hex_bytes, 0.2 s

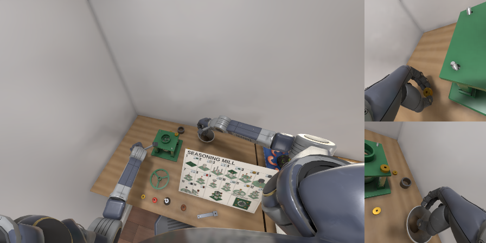R 133 670 444, 1 100 0, -41 0 91, 32, tips 15 23 124, 24 70 125, 6 70 125, -10 40 66, -21 39 60. L -271 788 347, 0 100 0, 55 0 -83, 19, tips 15 -28 124, 23 -61 125, 7 -63 125, -10 -40 62, -21 -40 56. Base. Camera 821, 0 79 62, 100 0 0

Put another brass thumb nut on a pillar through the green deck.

800800800800800800AC88008008008008008008008008008008008008008008008817E3640800800876F618007E08017FD80E8007FA80F7FB8018007EB7F88017F1800800800
